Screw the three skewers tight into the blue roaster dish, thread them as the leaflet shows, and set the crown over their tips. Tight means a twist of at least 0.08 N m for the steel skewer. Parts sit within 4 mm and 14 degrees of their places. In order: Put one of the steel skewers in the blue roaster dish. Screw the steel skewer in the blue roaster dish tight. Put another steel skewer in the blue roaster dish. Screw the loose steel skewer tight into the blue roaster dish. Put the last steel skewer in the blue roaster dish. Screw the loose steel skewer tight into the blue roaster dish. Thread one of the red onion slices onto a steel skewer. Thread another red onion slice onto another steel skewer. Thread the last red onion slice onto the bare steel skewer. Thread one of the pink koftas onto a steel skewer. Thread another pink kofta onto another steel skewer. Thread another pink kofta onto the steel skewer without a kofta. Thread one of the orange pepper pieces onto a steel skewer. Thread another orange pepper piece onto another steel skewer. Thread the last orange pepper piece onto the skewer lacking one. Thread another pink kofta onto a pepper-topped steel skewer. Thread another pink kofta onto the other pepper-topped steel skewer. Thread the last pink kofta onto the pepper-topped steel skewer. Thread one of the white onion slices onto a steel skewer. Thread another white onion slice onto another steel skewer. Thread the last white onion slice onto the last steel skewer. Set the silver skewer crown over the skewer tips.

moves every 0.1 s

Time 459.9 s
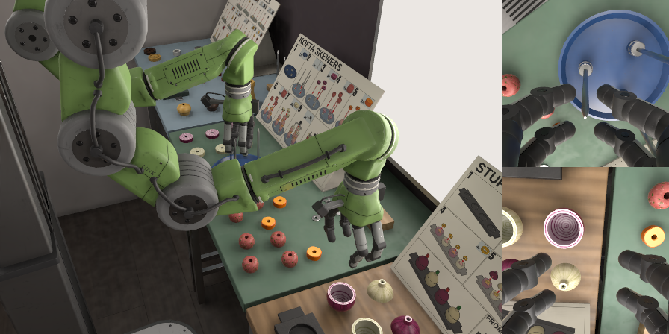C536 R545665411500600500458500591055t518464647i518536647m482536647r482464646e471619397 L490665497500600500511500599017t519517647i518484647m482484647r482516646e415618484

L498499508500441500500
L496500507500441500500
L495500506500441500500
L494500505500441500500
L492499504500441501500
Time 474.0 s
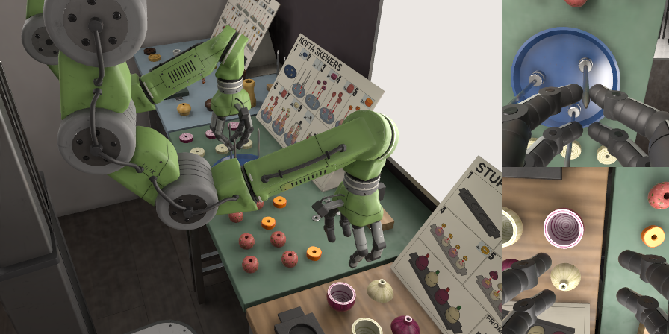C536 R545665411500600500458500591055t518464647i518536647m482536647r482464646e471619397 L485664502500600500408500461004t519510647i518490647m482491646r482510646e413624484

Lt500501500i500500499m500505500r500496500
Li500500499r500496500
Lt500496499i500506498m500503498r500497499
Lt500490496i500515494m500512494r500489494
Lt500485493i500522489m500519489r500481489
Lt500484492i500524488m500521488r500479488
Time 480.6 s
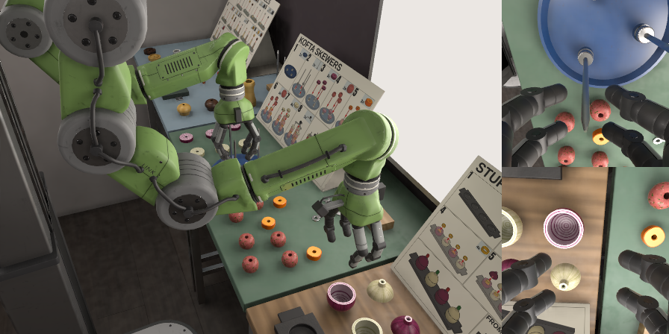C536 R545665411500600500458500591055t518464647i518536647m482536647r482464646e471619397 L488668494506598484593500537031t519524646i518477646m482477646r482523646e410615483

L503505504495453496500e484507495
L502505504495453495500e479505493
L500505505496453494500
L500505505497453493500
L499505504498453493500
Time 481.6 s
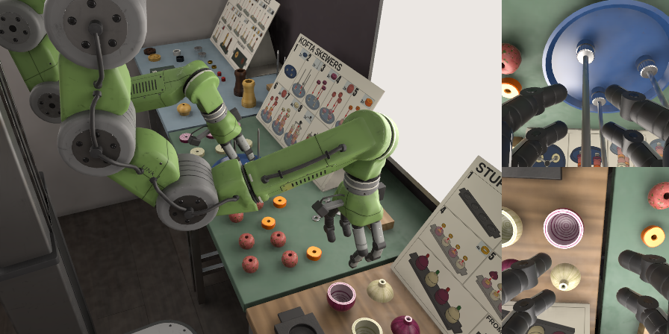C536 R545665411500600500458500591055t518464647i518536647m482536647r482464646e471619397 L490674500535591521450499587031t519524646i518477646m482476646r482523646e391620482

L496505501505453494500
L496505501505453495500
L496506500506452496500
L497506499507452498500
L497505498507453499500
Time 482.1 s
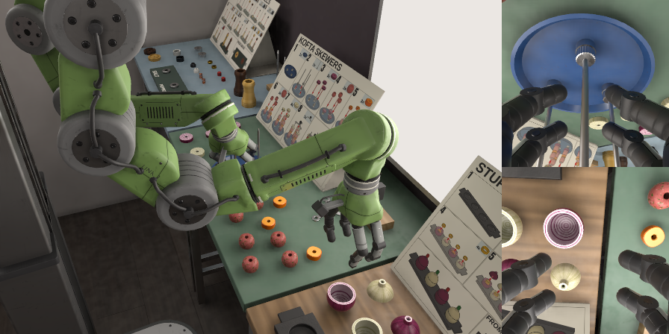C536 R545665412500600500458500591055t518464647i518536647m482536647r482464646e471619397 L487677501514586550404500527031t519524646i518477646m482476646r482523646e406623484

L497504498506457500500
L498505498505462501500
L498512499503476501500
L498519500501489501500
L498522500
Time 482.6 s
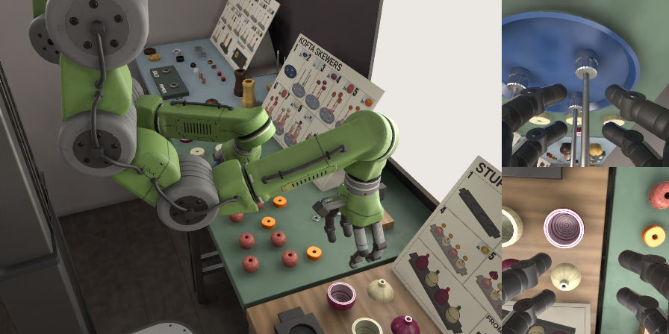C536 R545665411500600500458500591055t518464647i518536647m482536647r482464646e471619397 L486683500479580556406500466031t519524646i518477646m482476646r482523646e423623481

L499520500
L498512500
L499504500
hold
hold
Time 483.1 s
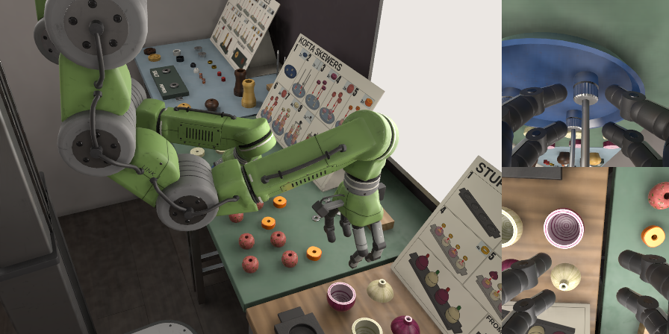C536 R545665411500600500458500591055t518464647i518536647m482536647r482464646e471619397 L486688500479580556406500465031t519524646i518477646m482476646r482523646e424624480

L498500502t499498500i500502500m500503500r500497500
L498500503499500499500t499495500i500504500m500505500r500495500
hold
Lt500495500i500504500m500505500r500495500
Lt500495500i500504500m500505500r500495500
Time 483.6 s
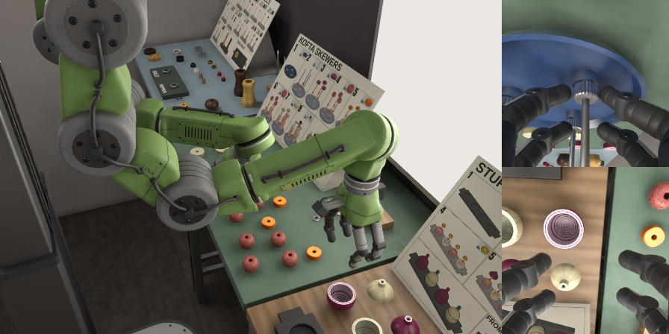C536 R545665411500600500458500591055t518464647i518536647m482536647r482464646e471619397 L485689501480581555406500465021t518518646i518481646m482482646r482518647e423625481

Li500504500m500505500r500495500
Lt500495500i500504500m500505500r500495500
Lt500501500i500504500m500505500r500495500
Li500499500m500505500r500495500
Lm500505500r500495500
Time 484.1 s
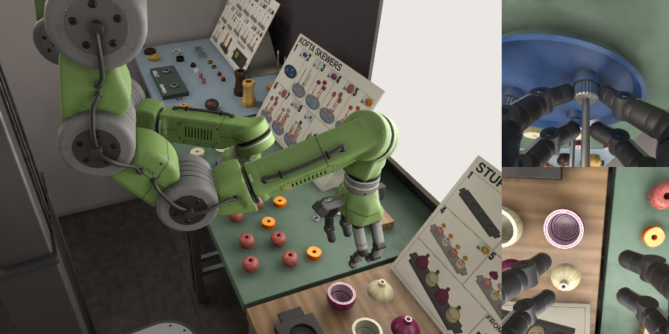C536 R545665411500600500458500591055t518464647i518536647m482536647r482464646e471619397 L485688501480581555406500465019t518518647i518483647m482489647r482511647e423625481

Lm500505500r500495500
Lm500505500r500495500
Lm500505500r500495500
Lt500489496i500514495m500513493r500487493
Lt500479491i500528487m500526484r500474484
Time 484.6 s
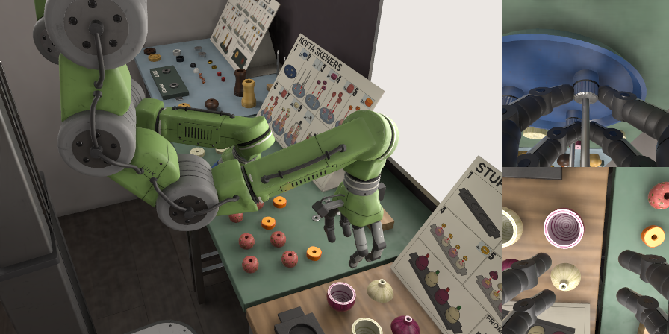C536 R545665411500600500458500591055t518464647i518536647m482536647r482464646e471619397 L485689501480581555406500465017t518517646i518483646m482494647r482506647e423625481

Lt500472486i500537479m500535475r500465475
hold
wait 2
L500499499500505500500
L500499499500509500500
L500499500500513499500
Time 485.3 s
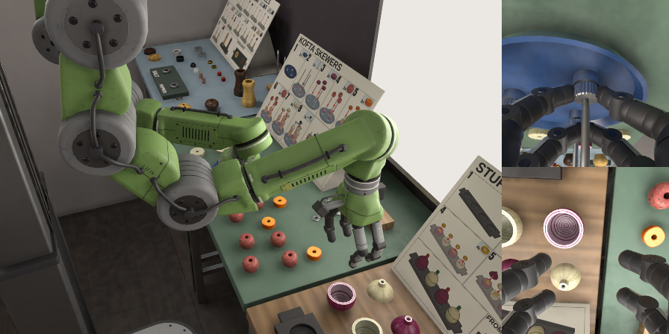C536 R545665411500600500458500591055t518464647i518536647m482536647r482464646e471619397 L486689501482581556405500470013t518514646i518485645m482495645r482505645e422625481

L500499500500516499500
L500499499500518500500
L500499499500518500500
L500499499500518500500
L500499499500518500500
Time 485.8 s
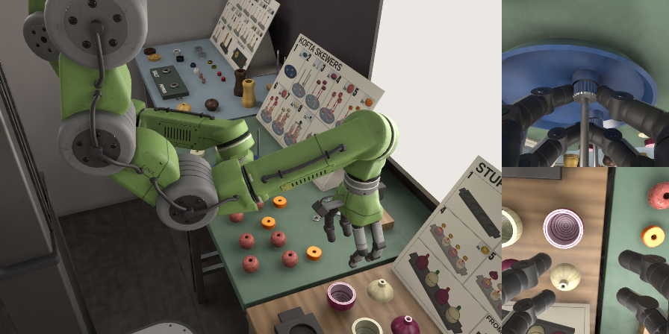C536 R545665412500600500458500591055t518464647i518536647m482536647r482464646e471619397 L487689501501581559400500502013t518514646i518485646m482495645r482505645e412626483

L500499499500518500500
L500499499500518499500
L500499499500518499500
L500499499500518500500
L500499499500518500500
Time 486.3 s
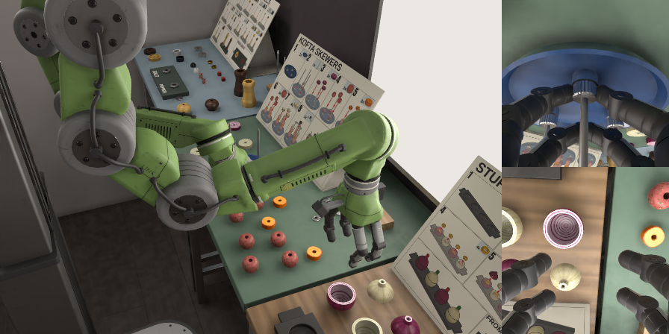C536 R545665412500600500458500591055t518464647i518536647m482536647r482464646e471619397 L488689501519581556406500533013t519513645i518485646m482495645r482505645e402625486

L500500499500518500500
L500500499500515500500
L499500498500512500500t500477488i500537478
L498500498500507500500
L498500499
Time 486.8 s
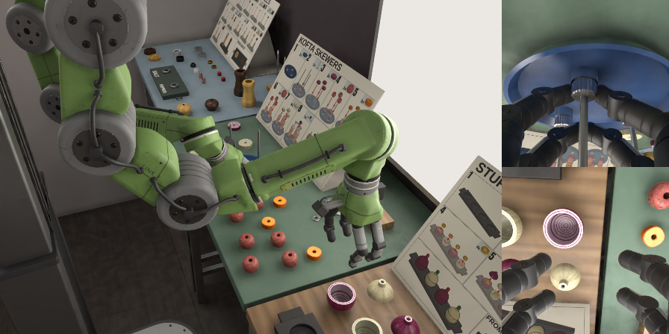C536 R545665412500600500458500591055t518464647i518536647m482536647r482464646e471619397 L488689501532581550416500554011t519512645i518485646m482495645r482505645e395624487

hold
hold
R486503504500503500500t500506500i500494500m500494500r500505500 Lt499488495i500520491m500518490r500482490
R471508508500506500500t500511500i500489500m500489500r500511500 L498498500t500499500i500501500m500501500r500499500
R455513512500508500500t500507499i500490498m500490498r500510499 L498487500t500501500i500499500m500499500r500501500
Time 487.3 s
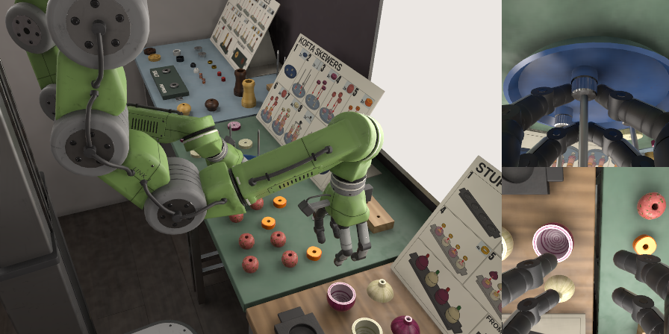C536 R537668414500600500463500593042t518471647i518530647m482530647r482470647e466621397 L488688501532581550416500554014t519513646i518484647m482494646r482506646e394624487

R446515516500510500500t500501500i500498500m500498500r500501500 L498473500t500501500i500499500m500499500r500501500
R440516517500511500500t500503500i500497500m500497500r500502500 L499458499t500502499i500499499m500499499r500501499
R441516517500512500500t500507499i500490498m500491498r500509498 L499450500t500507500i500494500m500491500r500509500
R442517517500512501500t500518495i500475491m500475492r500525492 L500446501t500513501i500488500m500483500r500517500e501489499
R445517516501511501500t501500500i500499500m500499500r500501500 L500447503500499500500t500518501i500484500m500478501r500522501
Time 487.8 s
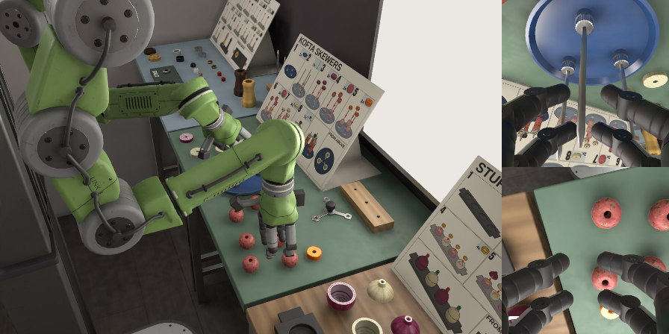C536 R507676423500600499483501599013t518483644i518513642m482513643r482486643e441624388 L488664501533581549416500555030t519523646i518477646m482483646r482517646e393621487

R456513513501508500500i500507502r500494502 L500455515500493501500t499515501i500486500m500480501r500520501
R468510509501506500500t500491503m500513504 L498465531500486501500t499508500i500492500
R483505505501504501500 L495482546500479501500
L490498554500475501500
L481512552500472501500
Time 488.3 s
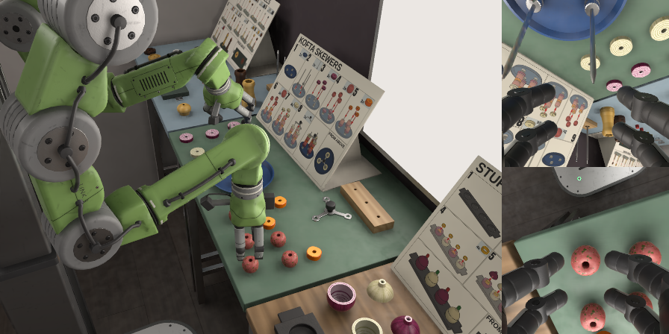C536 R495680426500600500491500600033t518475647i518524646m482524646r482476646e434622380 L485653518518582555405500531051t518534646i518467646m482467647r482533647e399619483

L473521546500470500500
L467528539500470500500
L462531536500471501500
L460532533500472501500
L460533532500473500500
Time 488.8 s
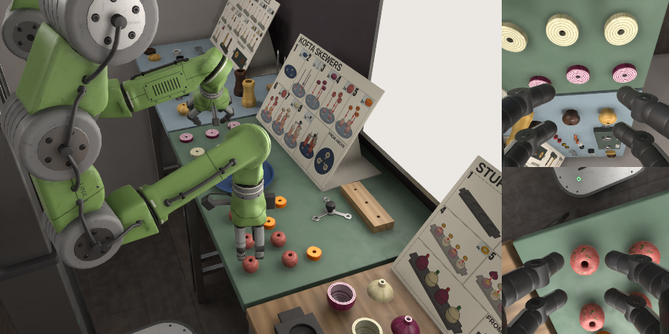C536 R495680426500600500491500600033t518475647i518524646m482525646r482475646e434622380 L466669541486583554403500476051t518534646i518467646m482467647r482533647e402622481

L461533531501474500500
L463531530501475500500
L470525524500479500500
L478518517500485500500
L487509509
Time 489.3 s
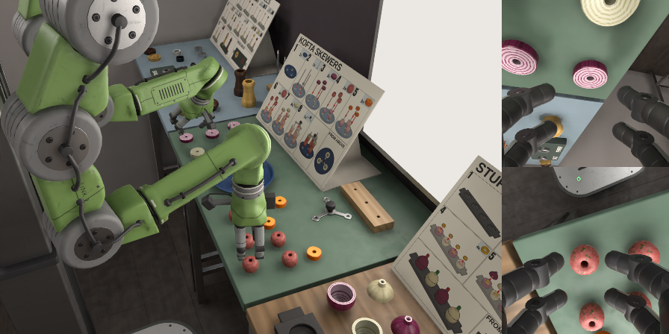C536 R495680426500600500491500600033t518475647i518524646m482525646r482475646e434622380 L450682553468583546418500443051t518534646i518467646m482467647r482533647e406624481

hold
L499500499500499500500
hold
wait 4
L500500500
hold
